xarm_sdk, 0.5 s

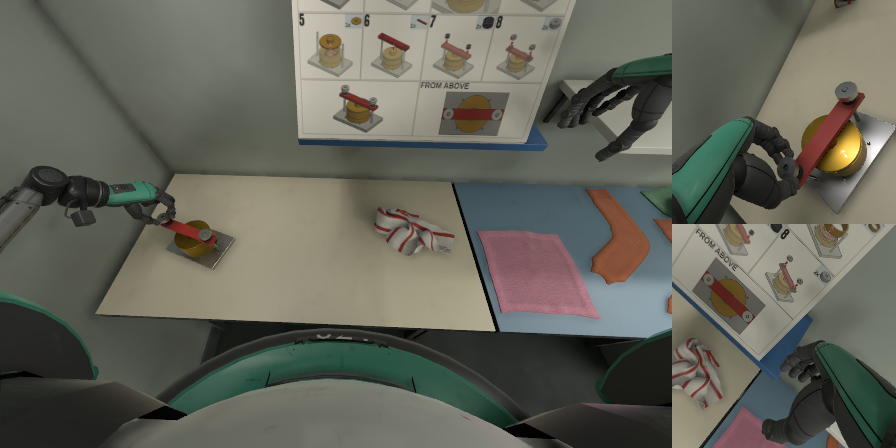R 419 -377 1194, 0 1 -100, 98 18 0, 65, tips 15 7 124, 21 86 126, 4 86 125, -13 87 122, -28 89 109. L 439 490 895, 1 0 -100, -75 67 0, 21, tips 15 -29 124, 24 -65 125, 6 -65 125, -10 -41 57, -22 -42 51. Base. Head 2 55. Camera 79 4 1431, 55 2 -83, 4 -100 0
right.set_servo_cartesian([418.8, -377.3, 1193.5, 179.8, -0.5, 100.2])
right.set_gripper_position(572)
right.move_thumb(14.9, 6.7, 124.2)
right.move_index(20.9, 86.3, 125.5)
right.move_middle(3.8, 86.3, 125.4)
right.move_ring(-12.8, 86.9, 121.7)
right.move_little(-27.7, 88.7, 109.4)
left.set_servo_cartesian([438.6, 490.4, 895.3, -179.8, 0.3, -131.8])
left.set_gripper_position(189)
left.move_thumb(15.4, -28.6, 124.4)
left.move_index(24.2, -65.3, 124.9)
left.move_middle(5.9, -64.6, 125.1)
left.move_ring(-10.1, -41.1, 56.7)
left.move_little(-21.7, -41.5, 51.1)
base.move(0.0, 0.0, 0.0)
head.move(2.2, 55.4)

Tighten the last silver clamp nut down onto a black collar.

right.set_servo_cartesian([418.6, -378.4, 1193.2, 179.8, -0.5, 100.2])
right.move_thumb(14.6, 6.3, 123.9)
right.move_index(20.8, 85.8, 125.5)
right.move_middle(3.8, 86.0, 125.1)
right.move_ring(-13.0, 87.4, 121.7)
right.move_little(-27.6, 88.8, 109.6)
left.set_servo_cartesian([439.3, 487.4, 895.5, -180.3, 0.2, -113.6])
left.set_gripper_position(216)
left.move_thumb(15.3, -27.3, 124.4)
left.move_index(24.2, -66.5, 124.9)
left.move_middle(5.8, -66.3, 125.1)
left.move_ring(-9.9, -40.3, 57.5)
left.move_little(-21.4, -41.5, 50.9)
base.move(0.1, 0.1, 0.0)
